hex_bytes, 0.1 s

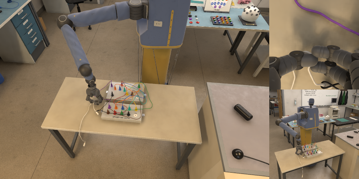R -337 1231 883, -1 99 -12, 99 0 -11, 0, tips 0 -5 154, 15 4 157, -15 3 157. Base. Camera 1249, 0 77 64, 100 0 0

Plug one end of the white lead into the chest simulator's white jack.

800800800800800800DED8007E37FD80082680180081D802800800800
